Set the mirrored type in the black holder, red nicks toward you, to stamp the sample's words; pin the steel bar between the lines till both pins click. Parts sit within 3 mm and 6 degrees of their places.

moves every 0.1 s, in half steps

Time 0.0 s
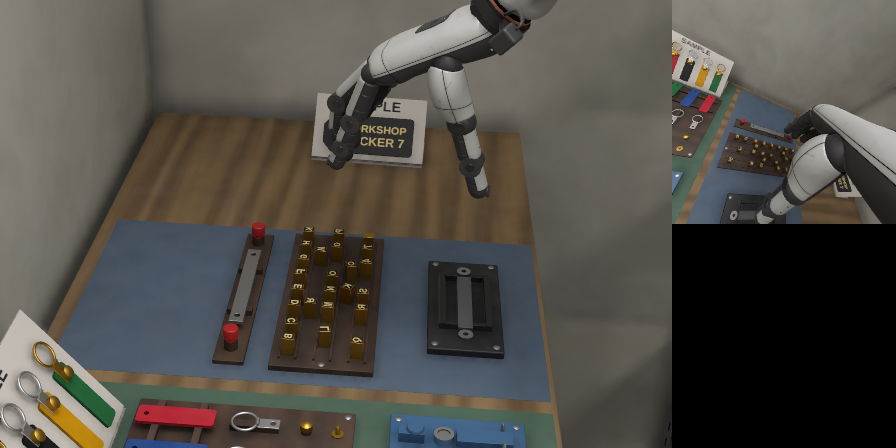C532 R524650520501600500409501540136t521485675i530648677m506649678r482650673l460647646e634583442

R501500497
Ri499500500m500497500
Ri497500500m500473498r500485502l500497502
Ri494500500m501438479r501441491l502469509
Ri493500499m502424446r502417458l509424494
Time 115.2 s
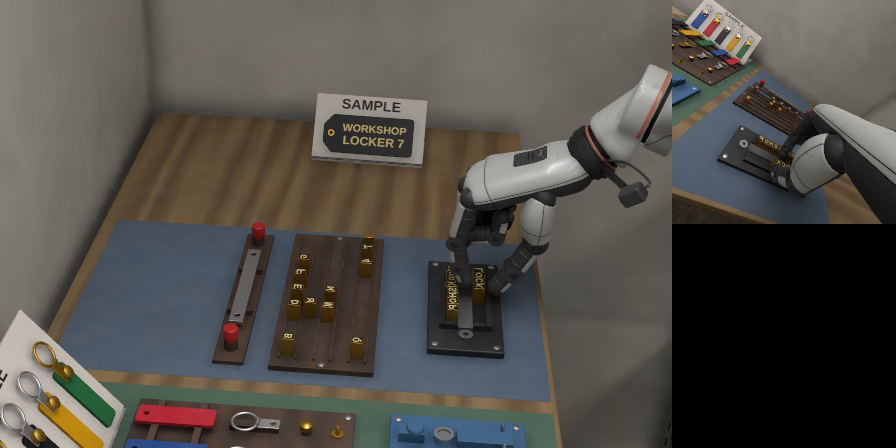C532 R550693533484599501403484518008t522545676i522585678m509564589r485561579l469559572e628605437

R448458497500498500500i500501500m500500503r501499502l499499502
R420474497500496500500m500498510r501497509l500500505
R407488495501496502500m500499507r499499507l501498505
R403496495502496503500m500496507r499499504l502497508
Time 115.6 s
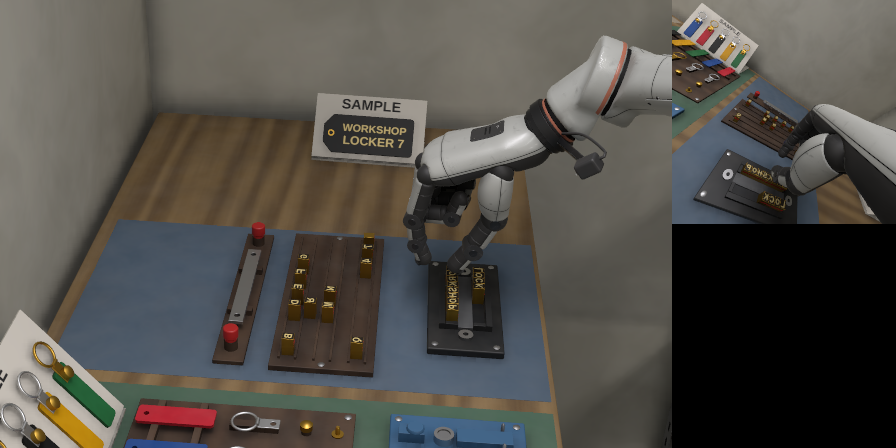C532 R534687533485599500402485516006t522547676i522587678m510562596r486558586l468558577e627604444

R401500496502496503500m499498506r499500503l502497505
R401500496502496503500l501500502
R401500496502496503500r500500503l501500503
R403500495503496505500m500501503r500500503
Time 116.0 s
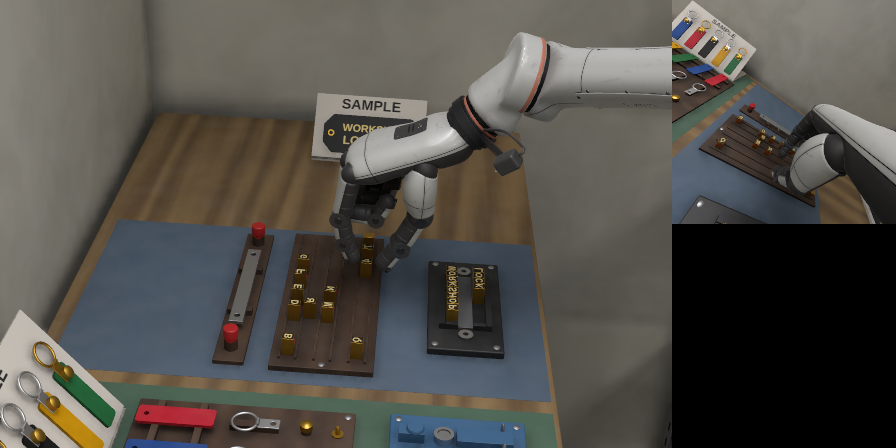C532 R513687533485599500402485512005t522547676i522587678m509560602r485558589l469556582e620603455

R406500496503496505500r500500503
R422508496m500501502r500499502
R445520496500498504500m500501502r500499502
R473522497m500501501
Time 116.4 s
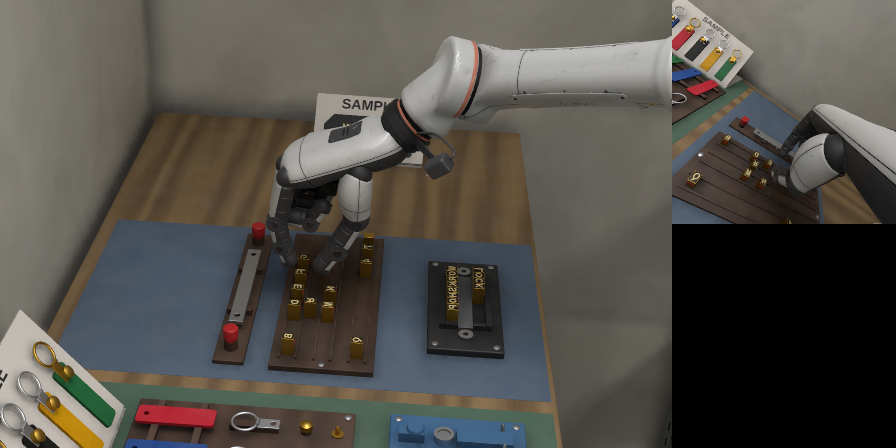C532 R495689532485599500402485509006t522547676i522587678m509561605r486558593l470556584e611605463

hold
R501502497
hold
hold
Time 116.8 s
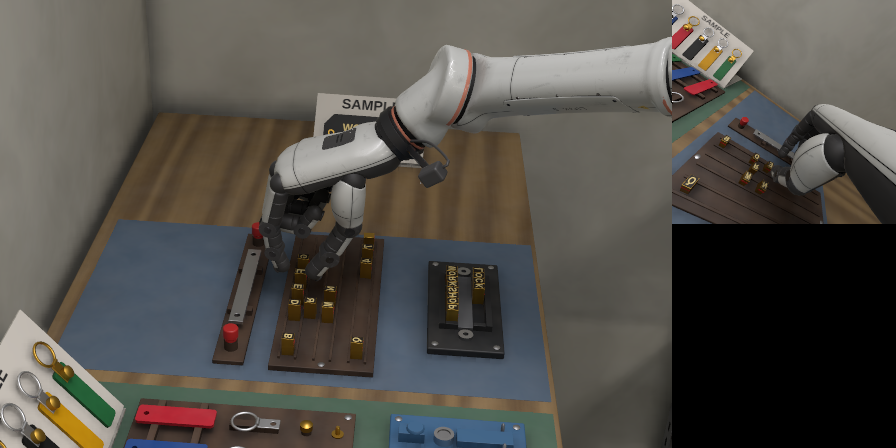C532 R494690532483599500402483509006t522547676i522587678m509562605r486557593l470556584e611605464

hold
hold
R502500499
hold
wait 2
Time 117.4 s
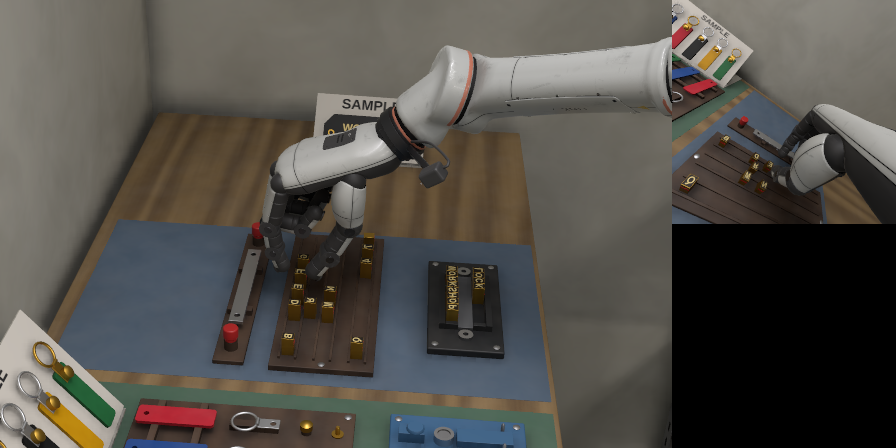C532 R494691533483599500402483509006t522547676i522587678m509562605r486557593l470556584e611605464

R502512492502502499500
R501524486502504499500
R501526486
R502518492
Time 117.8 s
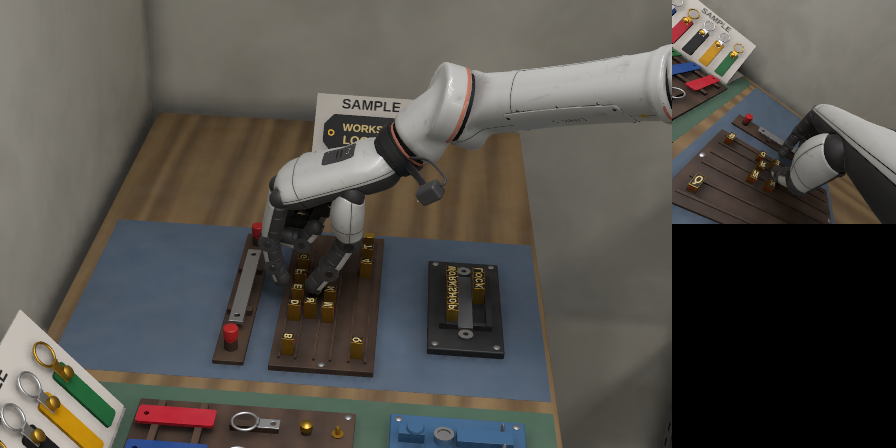C532 R494694531483599501402483511006t522547676i522587678m509562605r486557593l470556584e611605463

R502512495
R500506496
R501502497
hold
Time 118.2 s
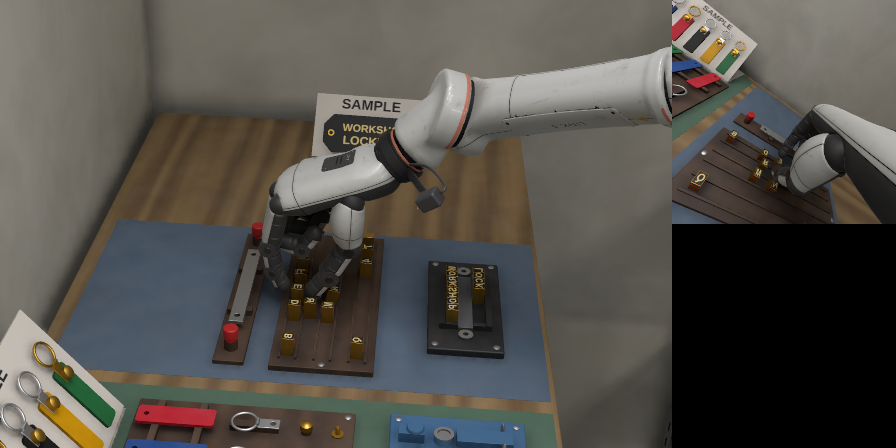C532 R494696531483599501402483511006t522547676i522587678m509562605r486557593l470556584e610605463

Rt500501500i500499500
Rt499504500i500496500
hold
Rt499503500i500496500
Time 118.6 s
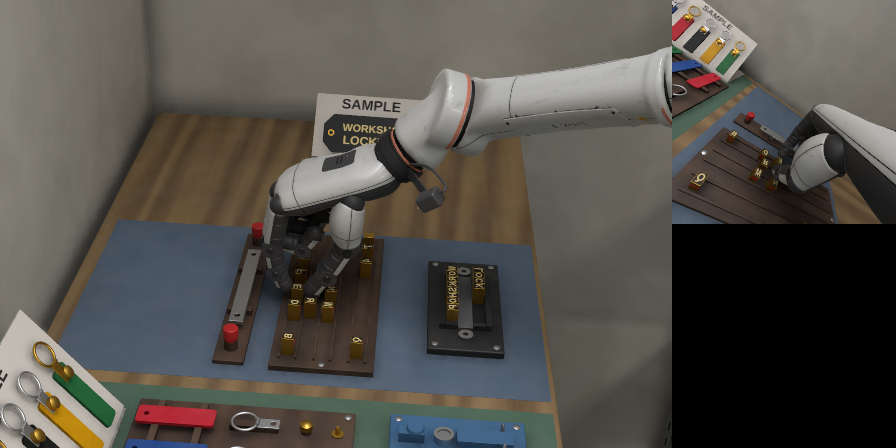C532 R494696531483599501402483511001t521550676i522584678m509562605r486557593l470556584e610605463

Rt500499500i499500500
Rt501504499i501496499m500500499r500500499l500500499
Rt501509497i501491497m500500495r500500496l501500496
Rt501512496i502489496
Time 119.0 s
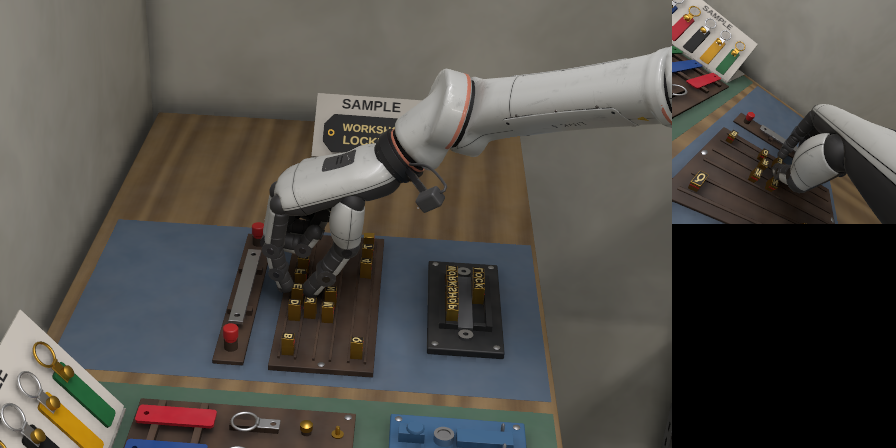C532 R494696531483599501402483511000t521551676i523582678m509562604r486557592l470556583e610605463

R501496497t501511497m500500495r500500496l501501496
R503474496t501511497i502490497m500500496r500500496l501501496
R510452497m500500496r500501496
R542450497m500500496r500501496l500501497
